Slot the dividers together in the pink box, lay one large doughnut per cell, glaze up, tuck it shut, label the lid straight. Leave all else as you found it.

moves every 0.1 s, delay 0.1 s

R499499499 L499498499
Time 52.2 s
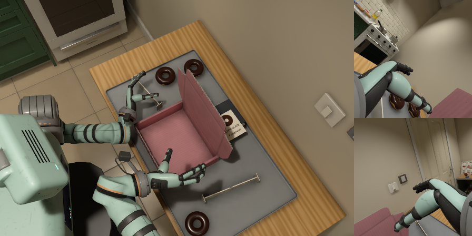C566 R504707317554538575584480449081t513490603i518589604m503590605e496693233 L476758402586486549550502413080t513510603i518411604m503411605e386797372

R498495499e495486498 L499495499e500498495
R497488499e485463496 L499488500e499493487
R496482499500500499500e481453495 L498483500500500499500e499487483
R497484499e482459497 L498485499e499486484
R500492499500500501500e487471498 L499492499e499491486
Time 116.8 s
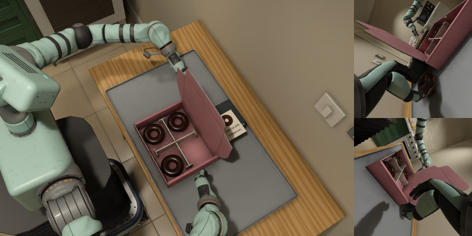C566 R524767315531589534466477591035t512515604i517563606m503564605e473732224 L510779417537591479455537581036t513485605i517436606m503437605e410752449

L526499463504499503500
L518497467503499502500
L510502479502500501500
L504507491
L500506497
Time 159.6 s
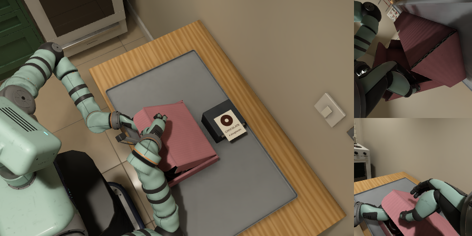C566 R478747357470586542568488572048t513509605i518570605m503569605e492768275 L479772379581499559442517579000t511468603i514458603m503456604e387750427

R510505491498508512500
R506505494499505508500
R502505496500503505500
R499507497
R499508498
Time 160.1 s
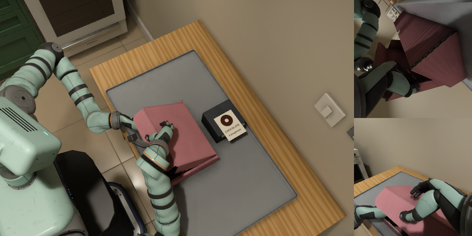C566 R482751354460580545578504563048t513509605i518570605m503569605e492770270 L479772379581499559442517579000t511468603i515458603m503456604e387750427

R499505499
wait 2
Li502511495m500503499
Lt502492498i501506498m500502500
Rm500500501 Lt500501500i500499500m501500500
Lm500499500
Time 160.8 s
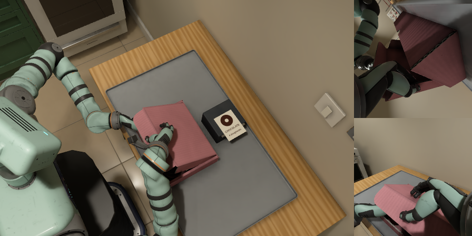C566 R482753354460580545578504563048t513509605i518570605m504570605e490772269 L479772379581499559442517579000t511469604i514458604m503456604e387750427

Lt500501500i500498500m500498500
Lt501500499i499497500m500497500
Lt501501499i499496500m500496500
Lt501508499i500489501m500489500
Lt502509500i500488502m500489501
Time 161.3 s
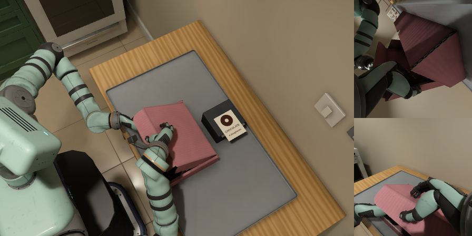C566 R482753354460580545578503563048t513509605i518570605m504570606e490772269 L479772379581499559442517579005t511473604i514456603m504454604e387750427

Lt502509501i502490502m500491501
Lt501502501i502494501
Rm499500500 Li503497500
Rm499500499 Lt500497500i502498500
hold
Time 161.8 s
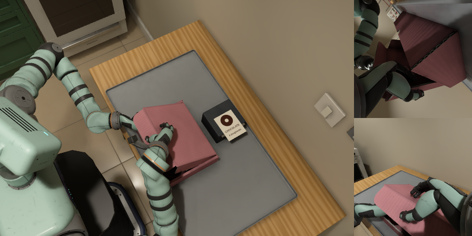C566 R482753354460580545578504563048t513509605i518570605m503570606e490772269 L479772379581499559442517579027t513481605i517442605m504442605e388750427

hold
Rm500499500 L496498497
L491498493
L485499489
L479500486499500501500
L473504491495500503500e485502500
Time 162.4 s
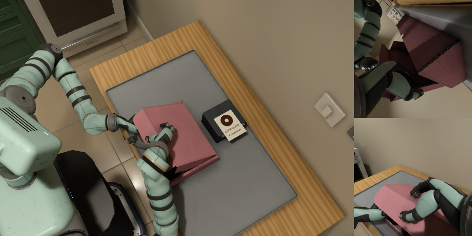C566 R482753354460580545578504563048t513509605i518570605m503570605e490772269 L475772377581499559442517579026t513480604i517442605m504442605e386751426

L467510503491500504500e475492504
Rm500498500 L476511518488500506500
L494507531486500508500
L510503536486500509500
L520498535486500511500
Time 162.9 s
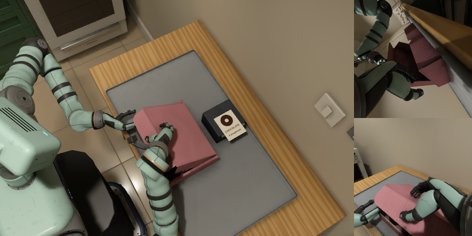C566 R482753354460580545578503563048t513509605i518570605m503570605e490772269 L463777382580518557440526576026t513480604i517442605m504442605e374744429

L525493531487499512500e509467510
Rm501499500 L528491526488499512500e515470508
L529491521489498513500
L530490517489498514500
Rm500500501 L530491514489498514500
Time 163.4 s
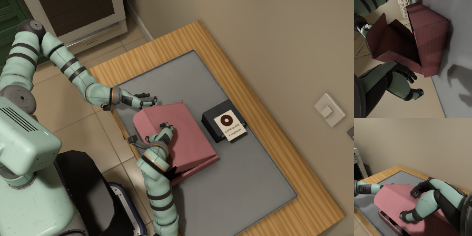C566 R482753354460580545578504563048t513509605i518570605m504569605e490772269 L478776399571549551432529568026t513480604i517442605m504442605e379727434

L530492510490498514500
Rm499500500 L529492507490497514500
L528493504490497515500
L527495502491497515500e541468492
Rm499500500 L527497500491496515500
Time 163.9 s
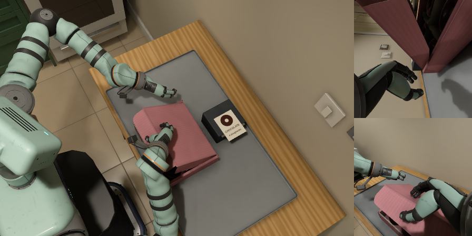C566 R482753354460580545578504563048t513509605i518570605m504569605e490772269 L494773405552575541422521559026t513480604i517442605m504442605e395714434

L525498497491496515500
L523499494491496515500
L521501492491496515500
L517503490492496515500
L516502493494495512500e544469458
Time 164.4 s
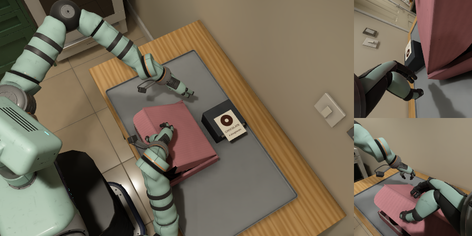C566 R482753354460580545578504563048t513509605i518570605m503570605e490772269 L507775403525593529414507551026t513480604i517442605m504442605e419695423

Re498499499 L515501495495494510500e531489471
L512503491495495510500e518511489
Rm501500500 L509507488494496511500e511525500
Re498502502 L509510488492495512500e512529499
L507510488492495511500
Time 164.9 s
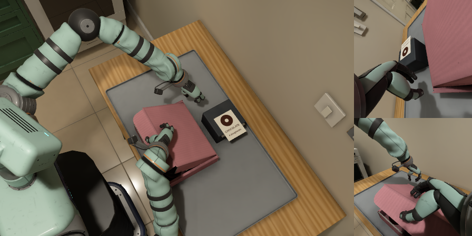C566 R482753353460580545578504563048t513509605i518570605m503570605e490772269 L515778398502598519410493544026t513480604i517442605m504442605e434691411

L503507491494497509500
L499506493496498506500
L497507495
L495509496
Rm499499500 L494509497
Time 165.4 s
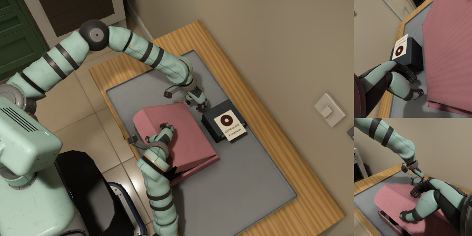C566 R482753353460580545578504563048t513509605i518570605m504570605e489772269 L516783394487599509410484540026t513480604i517442605m504442605e438700409

L496507498
hold
L498500499
hold
Rm500499500
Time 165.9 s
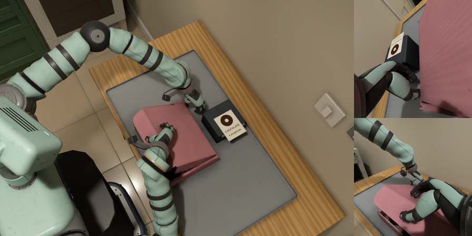C566 R482753354460580545578504563048t513509605i518570605m503570605e489772269 L515786393487599509410484540025t512479604i517442605m504442605e438701409

R499499499501500499500 Lt502501500
R499502498503500497500
R498505497505501494500
R497508497507501490500
R497511496509501487500
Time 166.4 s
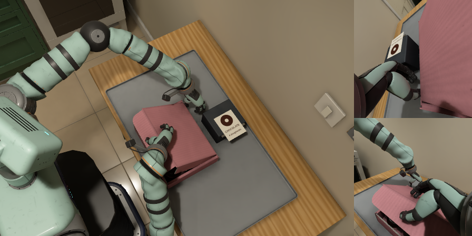C566 R482755353466580550578494562048t513509605i518570605m503570605e486775267 L515786393487599509410484540025t512480604i517442605m504442605e438701409

R497514496510501486500t499500500
R498516498510501486500m500499499
R499518499509501487500m500500499 Lt502502501
R501519500507501489500t497501500m500501500
R502520501505500491500t497502500
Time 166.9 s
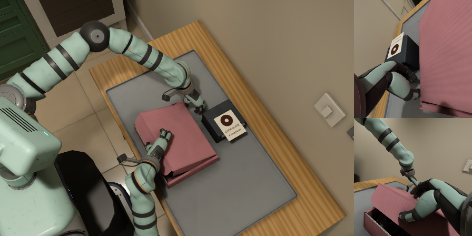C566 R482763352486576564574465557050t515507605i518570605m503569605e474784254 L515786393487599509410484540025t512480604i517442605m504442605e438702409

R502520502503499493500
R501517501503500494500t496505499
R500512500502500495500 Lt503501500
R500505500501500497500t496507499 Lt503501500
Rt495507499
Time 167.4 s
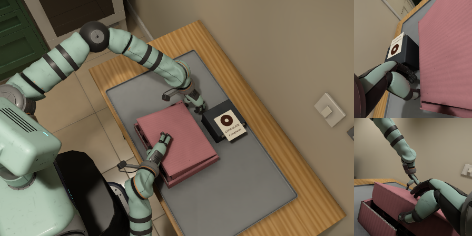C566 R483772353494574567570455556052t514506604i518570605m503570605e469786245 L515786393487599509410484540026t512480605i517442605m504442605e438702409

Rt495508500
R500500500
Rt496508500 Lt504501500
hold
R499505500501500498500t496507500m500499500
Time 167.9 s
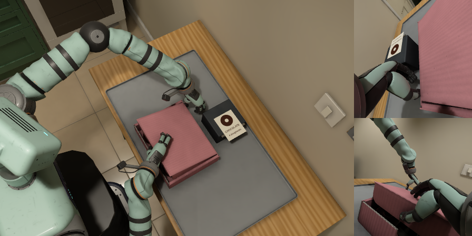C566 R483772353495574567570454555049t513508604i518570605m503570605e468786245 L515786393487599509410484540026t512480605i517442605m504442605e438702409

R498511499501499496500t496507500
R498510499498499499500
R498505500494500504500t497507500m500498500
R498500501491500509500t498508500
R499498501490499511500t501506500i499498500m500498500
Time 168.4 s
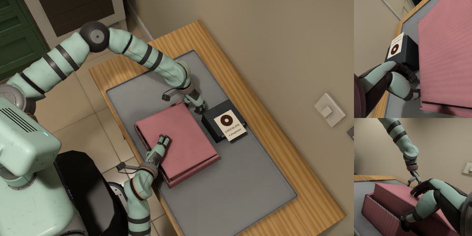C566 R482775352493577564570458558052t510507605i518570605m504573605e467787244 L515786393487599509410484540026t512480604i517442605m504442605e438702409

R498497501489499512500t503509499i499495500m500496500 Lt504501500
R498497501488499513500m500496500e516494522
R497499500487499513500t502509499i500496500m500495500 Lt505501500
R495501499487499512500t501510499i500496500m500493500
R495503499489499510500t501510500i500496500m500492500
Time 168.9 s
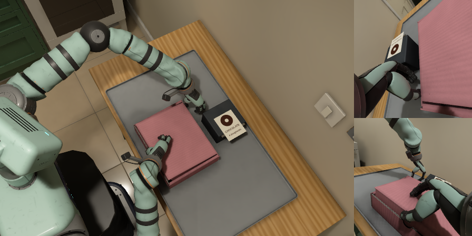C566 R480775352473585546576489564045t512512604i517565605m504574605e474784254 L515787393487599509410484540026t514481604i517442605m504442605e438702409

R496504499492499507500t500506500 Lt502500500
R496506498t500493500i500505500m499497500
R497508498499500499500t500490500i500508500m499500500
R497508498500500498500 Lt499499500
R498506498501500497500
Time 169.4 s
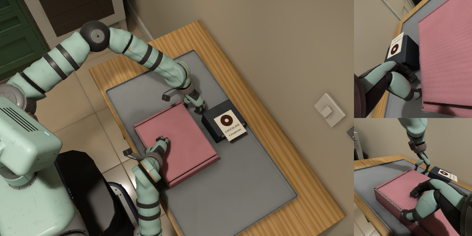C566 R479779351467586538575499566044t513512604i517568605m504570605e475784258 L515787393487599509410484540027t515481604i517442605m504442605e438701409

R499504499
Rm499499501 Lt498500500
Lt498500500
hold
Rm498499501
Rm498499501
R499501500t500503500i500498500m498498501 L499497500
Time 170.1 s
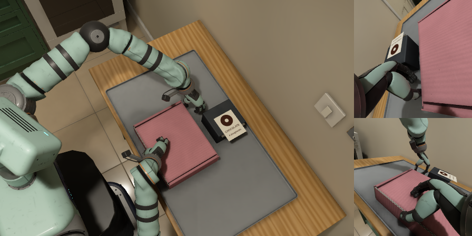C566 R479780351470587539575497566048t513509604i517570605m504570605e474784256 L515787393487599509410484540026t513480604i517442605m504442605e438702409

R499495499t500506501i500495501m499492501 L501492500
R500488499m499490500 L502485501
R502482500500498498500t500504500i500495500m500494499 L502478502
R504480500501496495500t500504500i500494500m500496500 L501475502501502498500
R513486499502494492500t499504500 L492480505502507495500
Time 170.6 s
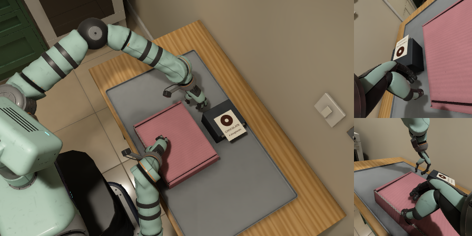C566 R479774351470587538574495567035t513515605i517564605m503562605e476783259 L516780394487599510410485540026t513480604i517442605m504442605e437699410

R522494499502491489500t500501500i500498500m500499500 L481486508502511492500e479490517
R528497499503489488500t500508499i500495499m500497499 L475489509503512490500e472492521
R531497499503488487500t500502500i500499500m500499500 L473491510503513490500e467499524
R533497499503488487500 L472491511503514490500e465503523
R534496500503489487500 L472492512503514490500
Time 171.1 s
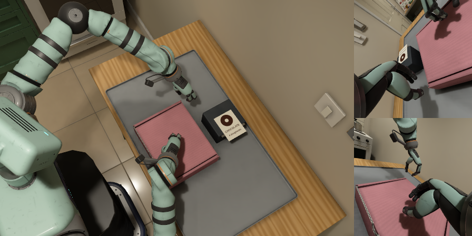C566 R494772351482591538556478580025t513521604i517559605m503559605e485777253 L505773399507599515419497558026t513480604i517442605m504442605e424693419

R534494500503489487500 L472491512503514490500
R533494500503489487500t500499500 L471491512503513490500
R534493501503489487500 L471491511503513491500
R533493501503489487500 L473492511503512492500
R533494501503489487500 L479494509502509494500
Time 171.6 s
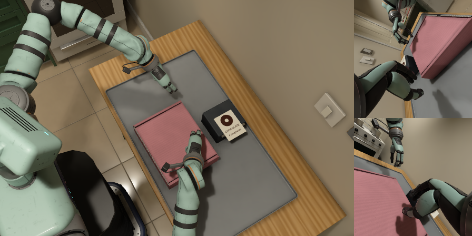C566 R514769352496592540530463588027t513519605i517559606m503559605e494769248 L491768406530594517437507577026t513480604i517442605m504442605e401698431

R533494502503488487500e510489504 L486496505501505496500
R532496503504488487500 L493497502501503498500
R531498504504489487500
R531499504503489487500
R529501504503489486500
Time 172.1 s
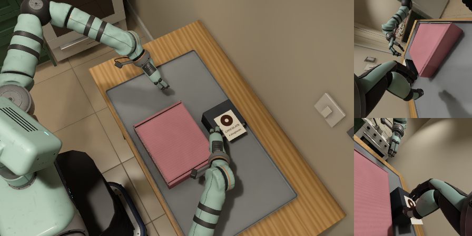C566 R533768354508588546500453588028t513519605i517559606m503559605e500762250 L486767409537592516444508582026t513480604i517442605m504442605e391702433

R528503504504489486500
R529505505504489487500
R528507505504489487500
R526507504504490486500
R520506502503491488500
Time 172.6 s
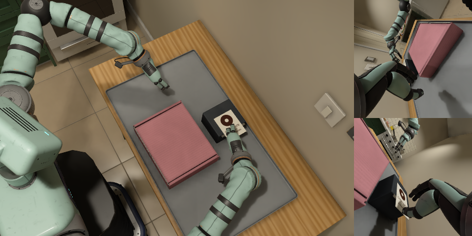C566 R550771357518581556469451581028t513519605i517559606m503559605e503759260 L486767409536592516443508582026t513480604i517442605m504442605e391702433

R514504500502492490500
R506504502501496493500
R498505504500499497500
R496503503
hold
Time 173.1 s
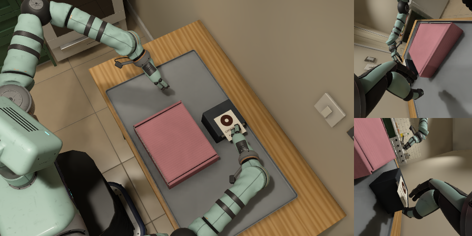C566 R555774359522577560456453576028t513519605i517559606m503559605e503756268 L486767409536592516443508582026t513480604i517442605m504442605e391702433

hold
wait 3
R500497498
hold
hold
hold
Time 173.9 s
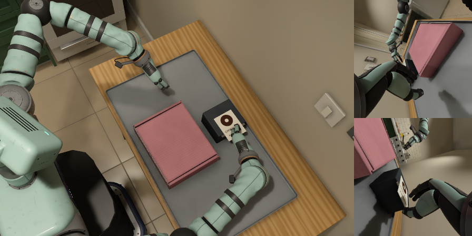C566 R555774359523577560456453577028t513519605i517559606m503559605e503756268 L486767409536592516443508582026t513480604i517442605m504442605e391702433

R497503502
R495508505501499500500
R493508507
R493505509
R493501509
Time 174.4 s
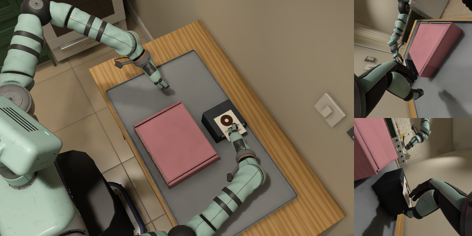C566 R553778362522576561455453576028t513519605i517559606m503559605e502757270 L486767409536592516443508582026t513480604i517442605m504442605e391702433

R493498508
R496494504
R498490500
R499489498
R500490497
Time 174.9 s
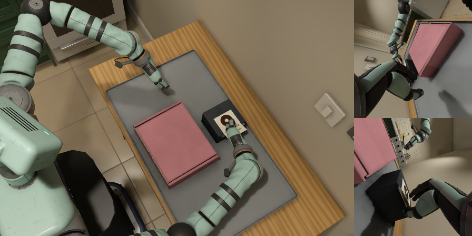C566 R551776365522576561455453576028t513519605i517559606m503559605e501757272 L486767409536592516443508582026t513480604i517442605m504442605e391702433

R500493498
hold
hold
hold
Rt500505500i500495500m500495500
Ri500494500
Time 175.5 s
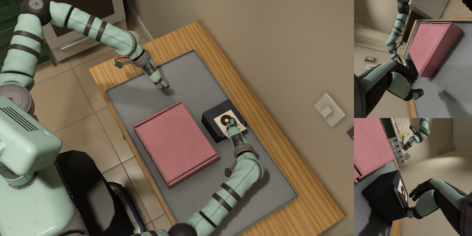C566 R551774365522576561455453576027t513519605i517559606m503559605e502756272 L486767409536592516443508582026t513480604i517442605m504442605e391702433

Rt500505500i500494500m500495500
Rt500505500i500494500m500494500
Rt500504500i500494500m500495500
Rt500504500i500493500m500494500
Rt500505500i500493500m500494500
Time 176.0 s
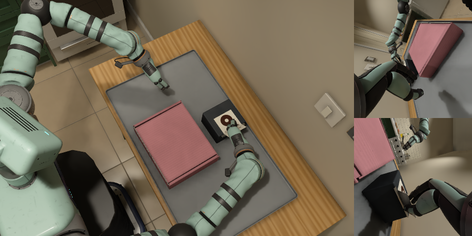C566 R551774365522576561455453576011t513527605i517550606m503550606e502757272 L486767409536592516443508582026t513480604i517442605m504442605e391702433

Rt500505500i500493500m500494500
Rt500505500m500494500
Rt500505500
Rt500505500
Rt500504498i500495498m500498498
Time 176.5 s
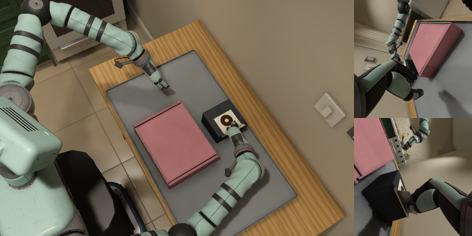C566 R551774365522576561455453576000t513531605i517543606m503543606e502757272 L486767409537592516443508582026t513480604i517442605m504442605e391702433

R499499499t501509496i500491497m501496498
Rt501514494i499489495m501495497
Rt501516494m501497498
R499495498i498490496
R500488497
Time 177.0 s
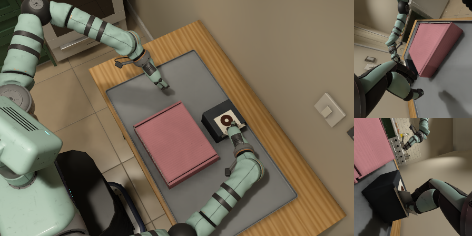C566 R551774365522576561455453576000t513533604i518541605m504541605e502757272 L486767409536592516443508582026t513480604i517442605m504442605e391702433

R501481495t502513495
R502475494
R501470495
R501469495
R501471495500501500500
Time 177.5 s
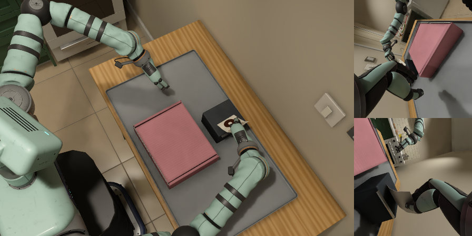C566 R552762363522576561455453576000t513533604i517540605m504542605e505753269 L486767409536592516443508582026t513480604i517442605m504442605e391702433

R500474495500504500500
R496480496500508500500
R489490497500512499500
R483497498500516500500
R481499498500517500500
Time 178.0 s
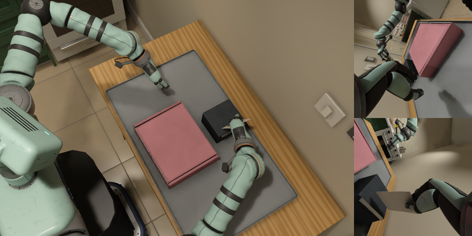C566 R550752362532577556467454582000t513533604i517540605m504542605e507751263 L486767409536592516443508582026t513480604i517442605m504442605e391702433

R479499499501517500500
R478500500501517500500
R478500501500517500500
R479499500500517500500
R479499500500518500500
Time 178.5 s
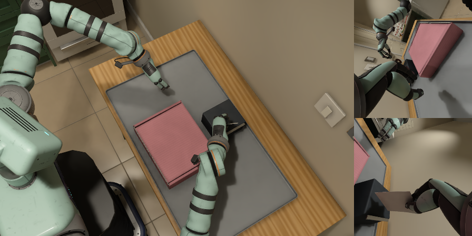C566 R539753362548576543496453588000t513533604i517540605m504542605e502760259 L486767409536592516443508582026t513480604i517442605m504442605e391702433

R479499500500518500500
R479499499500518500500
R479499499500518499500
R478499500500518499500t503514495
R478499500500518500500e480509524
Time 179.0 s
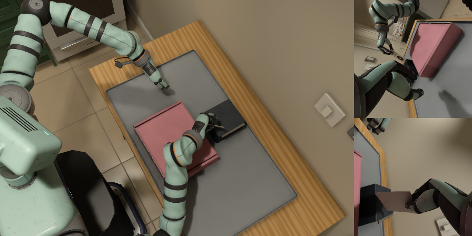C566 R528753361560576525526453584000t513533604i517540605m504542605e490771270 L486767409536592516443508582026t513480604i517442605m504442605e392702433

R478501500499517500500e486503521
R478501500499517500500e487502521
R479501499500518500500e485502522
R479502499500518500500e484501522
R478503499500517500500e483500522
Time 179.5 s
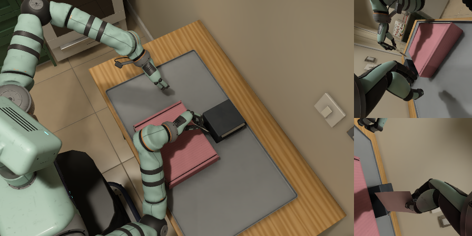C566 R516754361565576503552453571000t513533604i517540605m504542605e480775282 L486767409536592516443508582026t513480604i517442605m504442605e392702433

R477503499500517500500e481499522
R477503499500517500500e480498522
R479504499500516500500e481498520
R483504499500513500500e483498516
R487502499499509500500e488498512
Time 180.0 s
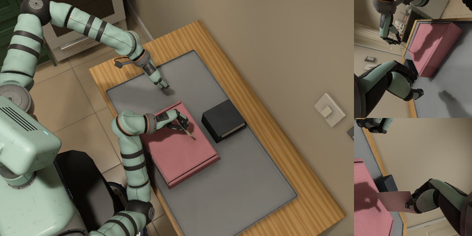C566 R504757361563576483572452551000t513533604i517540605m504542605e469775294 L486767409536592516443508582026t513480604i517442605m504442605e392702433

R492500498499506500500e493498508
Re497499504
R499499499
hold
hold
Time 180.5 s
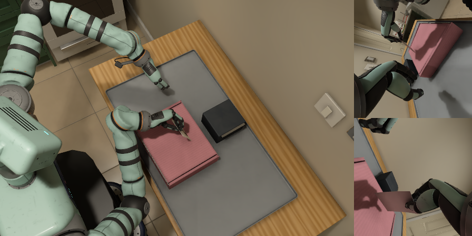C566 R501758360561576478575453546000t513533604i517540605m504542605e465774297 L486767409536592516443508582026t513480604i517442605m504442605e392702433

Rt504514494m499497499
hold
R500499498
hold
R500499499
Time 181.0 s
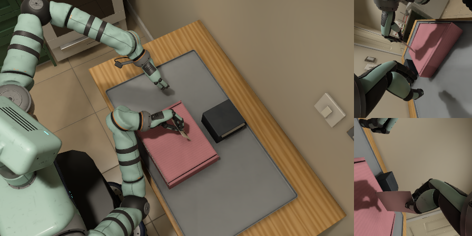C566 R501758360561576478575453546000t513533604i517540605m503542605e466774297 L486767409536592516443508582026t513480604i517442605m504442605e392702433

R500499499
hold
Lt500499500i500501500m500502500
R500504498501501499500e505499497 Lt500498500m500501500
R500510498502502498500e509500493 Lt500492499i500505499m500503499
R498513496502501498500e509502491 Lt500498500i500502500m500502500
R494514494502501498500e506504490 Lt500495499i500504499m500503499
